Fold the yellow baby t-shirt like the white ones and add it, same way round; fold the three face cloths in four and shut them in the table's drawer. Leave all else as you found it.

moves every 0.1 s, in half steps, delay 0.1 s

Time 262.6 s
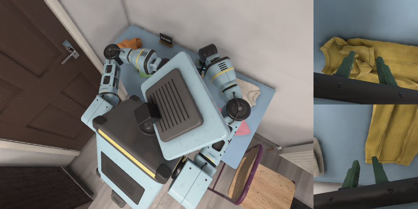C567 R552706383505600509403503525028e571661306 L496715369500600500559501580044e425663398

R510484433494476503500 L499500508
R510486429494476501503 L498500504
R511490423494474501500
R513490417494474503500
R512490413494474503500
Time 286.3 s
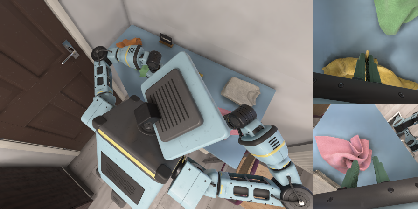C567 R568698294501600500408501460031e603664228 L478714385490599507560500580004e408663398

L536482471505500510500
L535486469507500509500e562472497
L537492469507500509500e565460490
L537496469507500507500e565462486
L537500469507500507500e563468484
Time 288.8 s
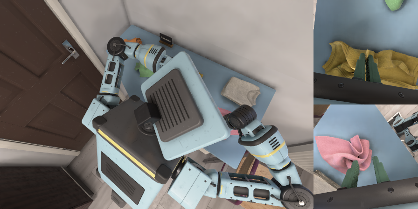C567 R568698294500600500408501460031e603664228 L496704370479597514559501581004e436647393

L470502523493500491500
L466504525493500489500e433512510
L462506529493500489500e430512506
L464508527493500491500
L477506516
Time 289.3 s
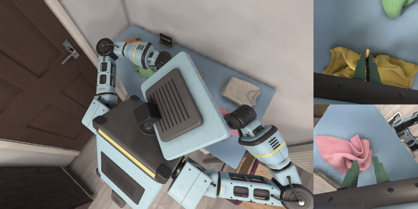C567 R568698294500600500408501460031e603664228 L487705377489599508559500581004e420650396

hold
hold
hold
L500500502
L500498500500500502500
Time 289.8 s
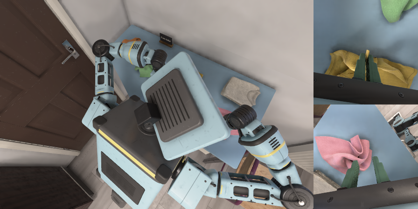C567 R568698294500600500408501460031e603664228 L484706379491599506559500581004e415652396

L504496498507500509500
L509492493514500521500
L515492489518500526500
L519494486520500526500
L521496484520500526500e582460475
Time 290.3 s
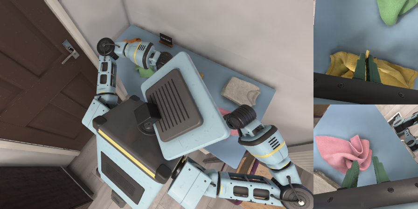C567 R568698294501600500408501460031e603664228 L486704378478597515559501580004e425648395

L522496482520500526500e585452464
L526496478520500526500e587462460
L530498475518500524500e588472456
L530500477516500523500e584472450
R500500500 L530504475514500519500e576484453
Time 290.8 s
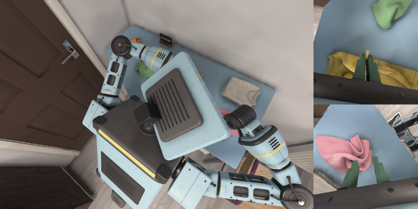C567 R568698294501600500408501460031e603664228 L493703373456584532559501581004e448639386

L528508475514500519500e572490451
L528512477514500517500e569488446
L530516477509500513500e560500455
L530518477507500509500e549514468
L526522478505500508500
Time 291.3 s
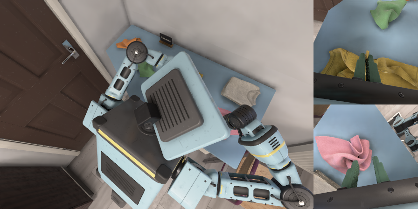C567 R568698294501600500408501460031e603664228 L501706366443571541559501581004e467636372

L524524480505502506500
L524526482505502506500
L522528482504500504500
L521530482502500504500e529536487
L517528484502500504500e522544498
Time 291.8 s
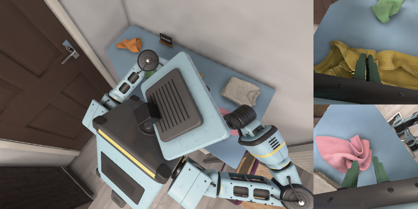C567 R568698294501600500408501460031e603664228 L507712361439566545559500580004e478642366

L509518491
hold
hold
hold
hold
L500500502
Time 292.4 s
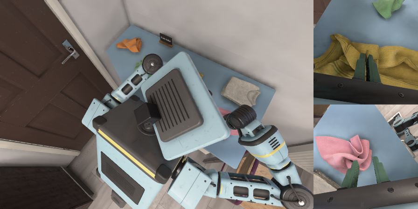C567 R568698294501600500408501460031e603664228 L510716359438564545559501580004e482648365

hold
L500500502
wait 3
L483498512498500496500e481480512
L466496523495500494500e466462519
L458496528493500493500e456460526
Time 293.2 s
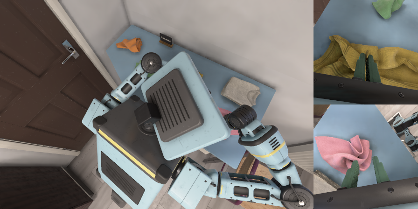C567 R568698294500600500408501460031e603664228 L507716361439566545560500580004e480647366

L458496528493498493500
L460496528493498493500
L460496528493500493500
L460494528495500492500
L462494525495500494500
